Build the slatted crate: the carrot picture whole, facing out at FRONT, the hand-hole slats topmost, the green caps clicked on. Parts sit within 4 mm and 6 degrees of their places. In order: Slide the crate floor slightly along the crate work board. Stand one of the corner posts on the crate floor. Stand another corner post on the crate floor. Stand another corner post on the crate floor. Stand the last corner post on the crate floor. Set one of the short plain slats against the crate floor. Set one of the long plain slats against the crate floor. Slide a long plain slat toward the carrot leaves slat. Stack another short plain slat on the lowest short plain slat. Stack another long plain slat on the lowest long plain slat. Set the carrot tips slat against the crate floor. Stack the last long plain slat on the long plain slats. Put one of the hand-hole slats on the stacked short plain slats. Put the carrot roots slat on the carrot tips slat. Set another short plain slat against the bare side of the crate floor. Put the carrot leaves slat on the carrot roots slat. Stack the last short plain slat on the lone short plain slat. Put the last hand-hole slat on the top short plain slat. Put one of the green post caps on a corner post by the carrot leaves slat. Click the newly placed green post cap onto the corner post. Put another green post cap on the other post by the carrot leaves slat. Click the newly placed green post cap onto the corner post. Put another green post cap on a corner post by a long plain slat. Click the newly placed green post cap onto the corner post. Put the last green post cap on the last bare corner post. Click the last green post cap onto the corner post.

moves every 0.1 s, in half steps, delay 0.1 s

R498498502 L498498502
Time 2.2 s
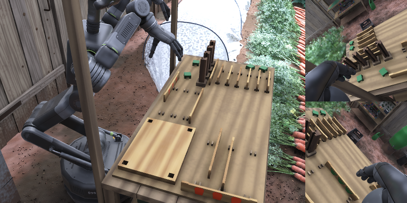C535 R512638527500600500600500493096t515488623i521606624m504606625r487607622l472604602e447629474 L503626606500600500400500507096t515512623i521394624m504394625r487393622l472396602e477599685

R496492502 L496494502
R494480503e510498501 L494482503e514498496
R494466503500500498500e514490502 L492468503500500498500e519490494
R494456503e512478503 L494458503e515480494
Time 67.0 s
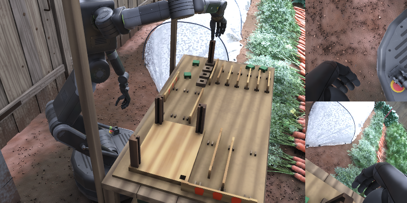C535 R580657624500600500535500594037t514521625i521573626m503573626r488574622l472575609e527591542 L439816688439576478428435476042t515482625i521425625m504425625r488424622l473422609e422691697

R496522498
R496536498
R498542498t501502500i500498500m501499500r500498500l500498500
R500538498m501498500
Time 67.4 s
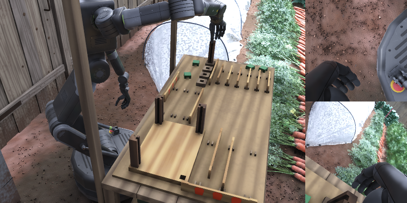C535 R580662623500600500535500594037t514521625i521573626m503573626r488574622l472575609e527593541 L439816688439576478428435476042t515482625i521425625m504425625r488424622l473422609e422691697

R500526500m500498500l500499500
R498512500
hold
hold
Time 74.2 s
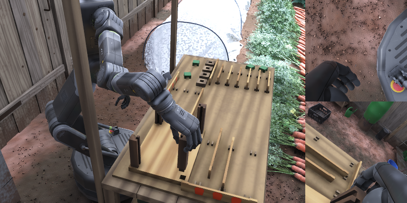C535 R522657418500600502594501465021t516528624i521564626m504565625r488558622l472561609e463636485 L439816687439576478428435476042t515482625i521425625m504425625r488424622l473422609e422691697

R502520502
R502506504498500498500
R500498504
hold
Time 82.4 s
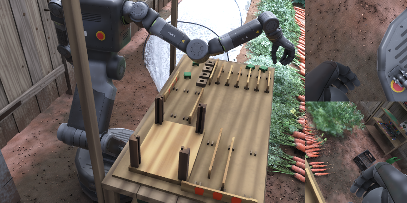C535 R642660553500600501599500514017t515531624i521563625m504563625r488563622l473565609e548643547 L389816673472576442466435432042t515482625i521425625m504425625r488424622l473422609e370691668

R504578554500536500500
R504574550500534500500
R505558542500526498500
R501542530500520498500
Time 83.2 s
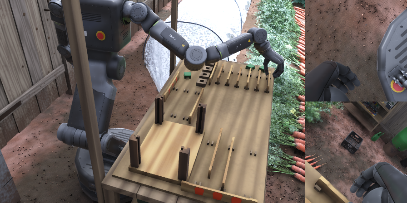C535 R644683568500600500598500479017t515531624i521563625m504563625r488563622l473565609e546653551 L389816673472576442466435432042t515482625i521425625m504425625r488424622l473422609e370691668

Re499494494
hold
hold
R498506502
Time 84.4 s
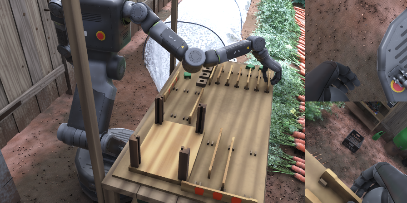C535 R644693568500600500598500480013t515533624i521561625m504561625r488561622l473564609e545655551 L389816673472576441466435432042t515482625i521425625m504425625r488424622l473422609e370691668

Rt499499501m500498500r500497500l500497500
Rt499496501i500503500m500496500r500495500l500495500
Rm500495500r500494500l500494500
Ri500501500m500495500r500494500l500494500
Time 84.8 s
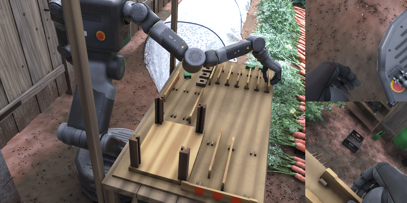C535 R644693568500600500598500480010t515534624i521560625m504558625r488559622l473561610e545655551 L389816673472576441466435432042t515482625i521425625m504425625r488424622l473422609e370691668

Rt500499500i500502500m500495500r500494500l500494500
Rt500501500m500501500r500499500l500498500
Rt501507499i500498500m500500499
Rt501512497i500495499m500499499l500502500
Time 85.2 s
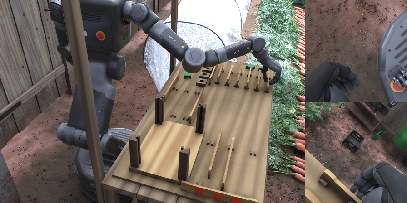C535 R644693568500600500598500480011t515532624i521563625m504553625r488552622l472554610e545655551 L389816673472576441466435432042t515482625i521425625m504425625r488424622l473422609e370691668

Rt501514495i500493498m500496498
Rt501510496
Rt501510497m501493497r500498499l500499500
hold
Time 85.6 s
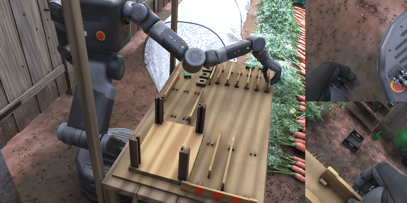C535 R644693568500600500598500480004t515538623i521559624m504555625r487554622l472556610e545655551 L389816673472576441466435432042t515482625i521425625m504425625r488424622l473422609e370691668

Rr500499500
R498494502r500498499
R498482502m500493497
R498468504
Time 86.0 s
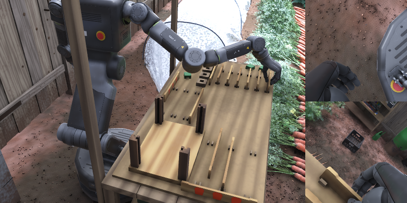C535 R644693568500600500598500480004t516538624i521558624m505555625r487553622l472555610e545655551 L389816673472576441466435432042t515482625i521425625m504425625r488424622l473422609e370691668

R498450504
R495438507500502500500
R486436520500508500500
R476440535498514500500
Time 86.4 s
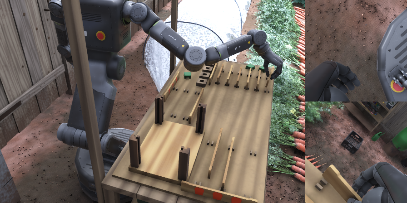C535 R643683568500600500598500479004t516538624i521559624m504554625r487552621l472555610e546653551 L389816673472576441466435432042t515482625i521425625m504425625r488424622l473422609e370691668

R463438550498522500500e508486501
R453434564500526500500e515482506
R446428574500530500500t499510496i499496499e522476516
R446428574500532502500
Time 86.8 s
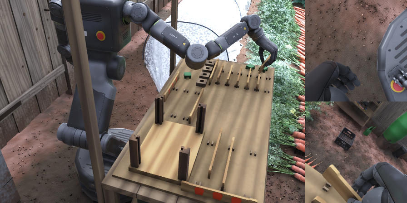C535 R636670578500600500594500465003t516538624i521559624m504554625r487552621l472555610e548650551 L389816672472576441466435432042t515482625i521425625m504425625r488424622l473422609e370691668

R448428574500532502500
R449434570500528502500
R460446555500522502500
R472460537500516502500e521452510
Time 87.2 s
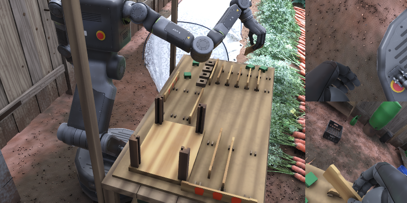C535 R625655593500600500583500444003t516538623i520559624m504554625r487552621l472555610e554643557 L389816673472576441466435432042t515482625i521425625m504425625r488424622l473422609e371691668

R479468529500514500500e515434492
R481474524500510500500t498509497e511432489
R483480524500508502500e510442497
R490488517e506466501
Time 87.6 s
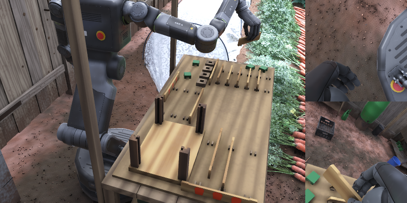C535 R620648600501600500577500436003t516538623i520559624m504554625r487552621l472555610e558631557 L389816673472576441466435432042t515482625i521425625m504425625r488424622l473422609e370691668

hold
hold
hold
hold
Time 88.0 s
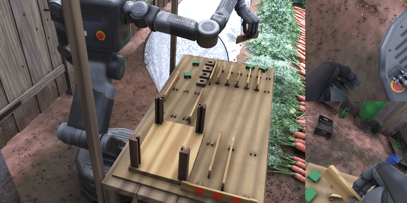C535 R619647602500600500575500434004t516538623i520559624m504554625r487552621l472555610e559626557 L389816673472576441466435432042t515482625i521425625m504425625r488424622l473422609e370691668

hold
B499500497
B498500488
B495500474
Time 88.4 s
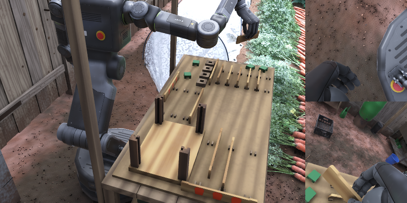C535 R619647600500600500575500434004t516538623i520559624m504554625r487552621l472555610e558626557 L389816673472576442466435432042t515482625i521425625m504425625r488424622l473422609e370691668

B493501460
B491501447
B489501438
Rt497510497m500493497 B487501432
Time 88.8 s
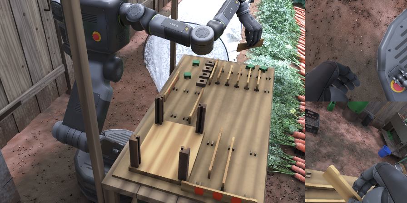C535 R614647573500600500565500424004t516538623i520559624m504554625r487552621l472555610e550626540 L397816675464576446457435437042t515482625i521425625m504425625r488424622l473422609e376691672

B487501429
B488501429
B488501431
B489501437
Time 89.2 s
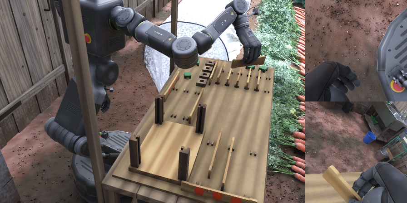C535 R599647529500600501548501412003t515538624i520559624m503554625r487552621l472555610e530626512 L409816676454576455444435448042t515482625i521425625m504425625r488424622l473422609e388691678

B490501446
B492501457
B494501470
R502498504498500500500 B497500485
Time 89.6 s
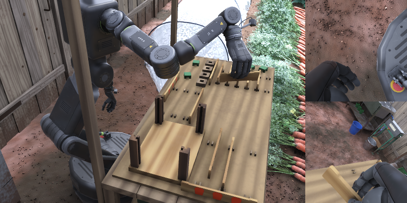C535 R582647501500600501534501406003t515538624i520559624m503554625r487552621l472555610e510626493 L417816675447576463437435457042t515482625i521425625m504425625r488424622l473422609e398691680

B499500492
B498499486
B495498471
B493496456
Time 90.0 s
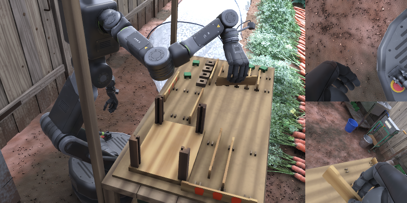C535 R578647494500600500530500404003t515538624i520559624m503554625r487552621l472555610e504626489 L420816675445576465435435460042t515482625i521425625m504425625r488424622l473422609e401691681

B491495444
B489495436
B488495431
R499496506 B488495428
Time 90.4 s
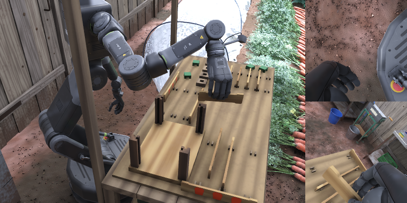C535 R555647464500600500512500401003t515538624i520559624m503554625r487552621l472555610e484626474 L431816670440576475429435472042t515482625i521425625m504425625r488424622l473422609e412691680

B488495429
B488495434
B490495441
Rm501492496l500499500 B492496452
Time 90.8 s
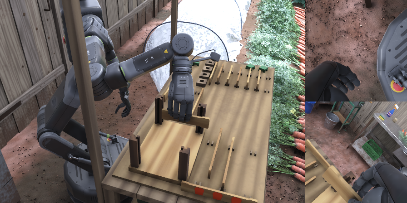C535 R520647435500600500491500400003t515538624i520559624m503554625r487552621l472555610e452626459 L442816663436576488425435487042t515482625i521425625m504425625r488424622l473422609e426691676

B494497464
B496498478
hold
hold
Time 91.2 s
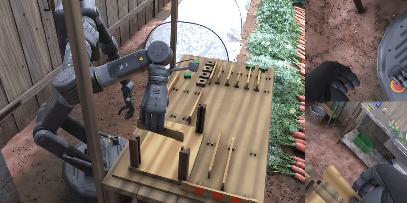C535 R503647424500600500482500402003t515538624i520559624m503554625r487552621l472554610e435626454 L447816658435576494424435494042t515482625i521425625m504425625r488424622l473422609e434691672

hold
hold
hold
R498500502492500503500
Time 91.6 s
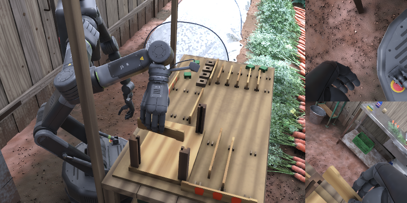C535 R504647425500600500482500402003t515538624i520559624m503554625r487552621l472554610e435626454 L447816658435576494424435494042t515482625i521425625m504425625r488424622l473422609e433691672

R498506504487500506500
R496518504485502506500
R498528502488502503500
R500530502494500503500
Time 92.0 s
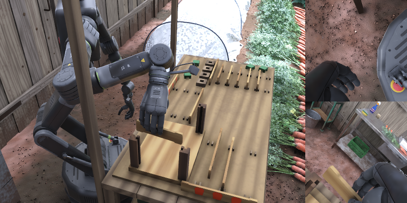C535 R503650425497600491481491402003t515538624i520559624m503554625r487552621l472554610e434627454 L447816658436576494424435494042t515482625i521425625m504425625r488424622l473422609e433691672

R500522502t497509497
R500512502
hold
R502498504
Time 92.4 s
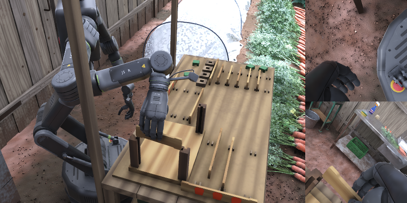C535 R503655424496599490482489402004t515537624i520558624m503553625r487552621l472554610e433628454 L447816658436576494424435494042t515482625i521425625m504425625r488424622l473422609e433691672

hold
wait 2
R502496502502496498500
R502496502504492496500
R502496502504490496500
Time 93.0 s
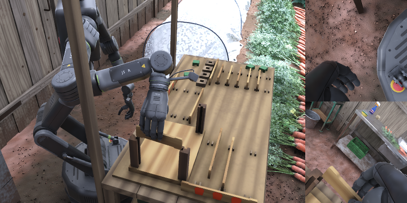C535 R503654425496599490483490402004t514537624i520558624m503553625r487552621l472554610e432628454 L447816658435576494424435494042t515482625i521425625m504425625r488424622l473422609e433691672

R502496502504490498500
hold
R502498502502498500500
hold
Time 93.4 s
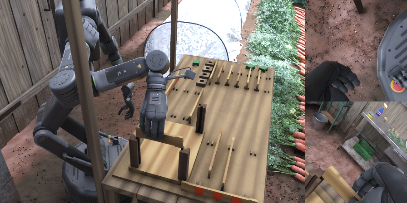C535 R503654424499600493489493401004t514537624i520558624m503553625r487552621l472554610e431629454 L447816658436576494424435494042t515482625i521425625m504425625r488424622l473422609e433691672

hold
R500500504
R500504504
R500510502
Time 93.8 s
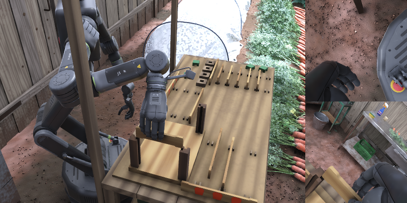C535 R503655425499600494489494401004t514537624i520558624m503553625r487552621l472554610e430630454 L447816658436576494424435494042t515482625i521425625m504425625r488424622l473422609e433691672

R502512502
R502512502
R500510504
R500506504t497510496m501492495
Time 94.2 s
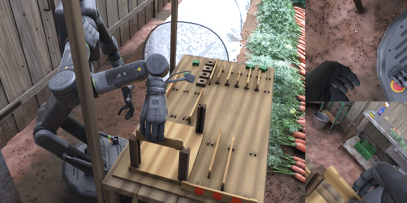C535 R503658424499600494489494401004t514537624i520558624m503553625r487552621l472554610e430630454 L447816658436576494424435494042t515482625i521425625m504425625r488424622l473422609e433691672

hold
R502498502i501497500
hold
R502500502
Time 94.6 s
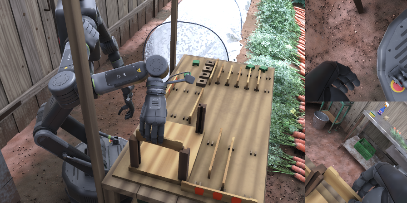C535 R503658425499600494489494401004t514537624i521558624m504553625r487552621l472554610e429630454 L447816658436576494424435494042t515482625i521425625m504425625r488424622l473422609e433691672

R502514502
R502530502
R500548502e490518503
R500562502e491526505
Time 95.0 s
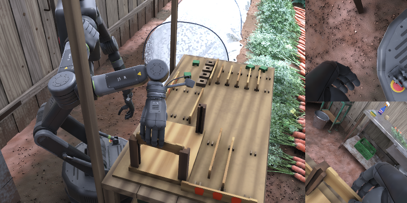C535 R503663424499600493489493401004t514537624i521558625m504553625r487552621l472554610e429631454 L447816658436576494424435494042t515482625i521425625m504425625r488424622l473422609e433691672

R502566502502500498500e491522505
R502568502e490512503
R500566502e490504501
R500560504e496502500
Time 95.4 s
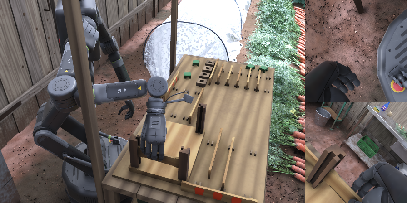C535 R503678424500600494489494401004t514537624i521558625m504553625r487552621l472554610e427635455 L447816658436576494424435494042t515482625i521425625m504425625r488424622l473422609e434691672

R502546504e498502500
R502530502t498508497i500498499m501494497e502506502
R502514502t499503499i500499499m500498499e498500500
R502504502t500499500i500501500m500501500r500501500l500501500
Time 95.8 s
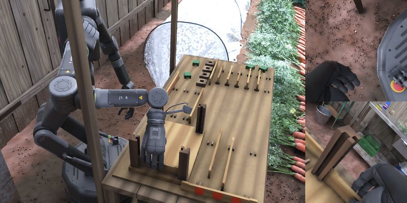C535 R503688424500600494489494401004t514537624i522558625m504553625r487552621l472554610e427636455 L447816658436576494424435494042t515482625i521425625m504425625r488424622l473422609e433691672

Rt500499500i500502500m500501500r500502500l500502500
Rt500498500m500502500r500503500l500503500
Rt500498500i500503500m500502500r500503500l500503500
Rt500497500m500503500r500503500l500503500
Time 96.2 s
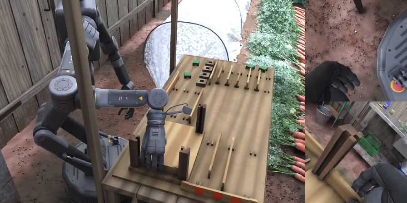C535 R503688424500600494489494401008t514535624i522560625m504556625r487554621l472556610e427635455 L447816658435576494424435494042t515482625i521425625m504425625r488424622l473422609e433691672

Rt500498500i500501500m500504500r500504500l500504500
Rm500505500r500507501l500507500
Rt501499500
Ri500500501
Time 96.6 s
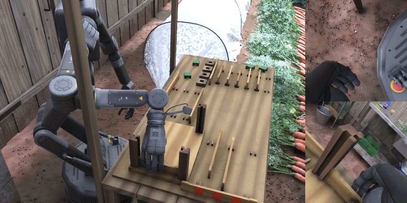C535 R503688424500600494489494401013t514533624i522562625m504560625r487560621l472562610e427635455 L447816658436576494424435494042t515482625i521425625m504425625r488424622l473422609e433691672

hold
Rr500501500
R500494502
R500480502
R502464504
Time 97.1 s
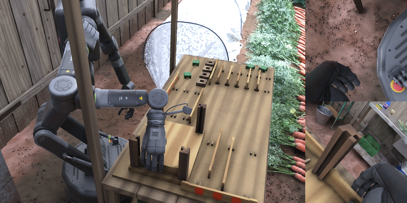C535 R503688424500600494489494401015t515532624i522562626m504562625r487562622l472564610e427635455 L447816658436576494424435494042t515482625i521425625m504425625r488424622l473422609e433691672

R503448506500498500500
R503440510500496500500t500499501i499501500m500501501l500501500
R505458524500490500500
R509482541500482502500
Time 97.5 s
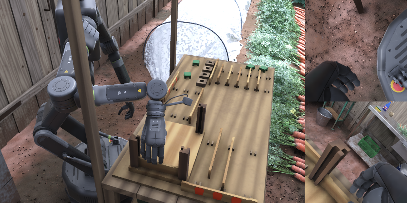C535 R503678425501600495490495401015t515532624i521562626m504562625r487563622l472565610e426636455 L447816658436576494424435494042t515482625i521425625m504425625r488424622l473422609e433691672

R513502563502472502500
R521512576504464502500e488504501
R538514568504454502500e496504500
R558514554502444502500e512506501
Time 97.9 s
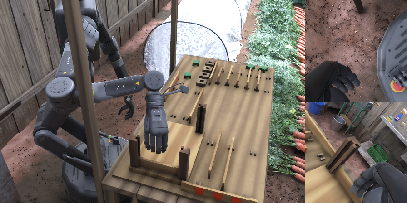C535 R506677437501600496510496401017t515531625i521563626m504563626r487563622l472565610e425637456 L447816658436576494424435494042t515482625i521425625m504425625r488424622l473422609e434691672

R580512533502438500500e524492497
R598508515502432500500e536476494
R605506506502430502500
R603506507502430502500
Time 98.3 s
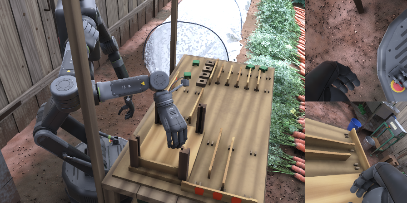C535 R522680445501600498554498416017t515531625i521563626m504563626r487563622l472565610e430634455 L447816658436576494424435494042t515482625i521425625m504425625r488424622l473422609e434691672

R603506507502430500500
R599504505502434500500
R585502503500444498500
R571500502500454498500
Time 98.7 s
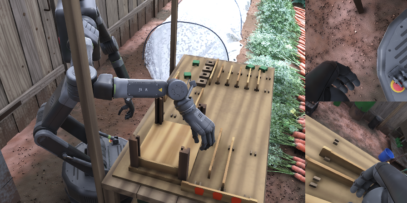C535 R544682446499600500588501453017t515531625i521563626m504563626r487563622l472565610e445622455 L447816658435576494424435494042t515482625i521425625m504425625r488424622l473422609e433691672

R551500502500468498500
R534498500500480498500
R516498500500490498500
hold
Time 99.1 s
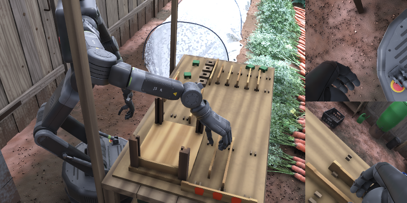C535 R555683446499600500598501478017t515531625i521563626m504563626r487563622l472565610e457611458 L447816658435576494424435494042t515482625i521425625m504425625r488424622l473422609e433691672

hold
hold
hold
hold
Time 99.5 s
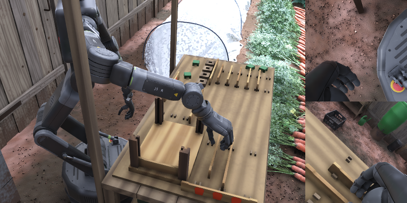C535 R556683446500600500598500479017t515531625i521563626m504563626r487563622l472565610e458611458 L447816658435576494424435494042t515482625i521425625m504425625r488424622l473422609e433691672

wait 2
R498508502
R498520502
R498532502e517492508
R500538502t500502500i500499500m500499500r500499500l500498500e523490509
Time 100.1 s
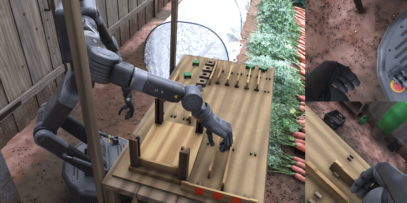C535 R556686446500600500598500479017t515531625i521563626m504563626r487563622l472565610e459611459 L447816658435576494424435494042t515482625i521425625m504425625r488424622l473422609e433691672

R500530502i500498500m500498500e521492510
R500522502e517494508
R500510502
hold
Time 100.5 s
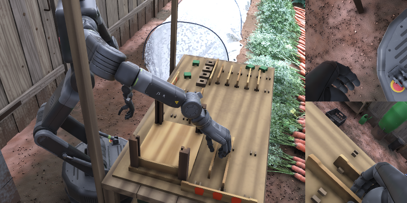C535 R556693446500600500598500479013t515533625i521561626m504561626r487562622l472563610e463609460 L447816658435576494424435494042t515482625i521425625m504425625r488424622l473422609e433691672

hold
Rt500504500i500496500m500496500r500497500l500496500
Rt500506500i500494500m500494500r500495500l500494500
Rt500506500i500494500m500494500r500495500l500494500
Rt500502499i500497499m500493499r500495500l501494500
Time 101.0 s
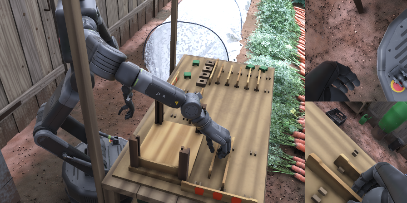C535 R556693446500600500598500479007t515536625i521558626m504558626r487559622l472560610e463609461 L447816658435576494424435494042t515482625i521425625m504425625r488424622l473422609e433691673

Rt500505498i500497499m501499499r500493500l501494500
Rt501511496i500495498m501498498r500494500
Rt501517494i500492497
Rm500497498r501497499
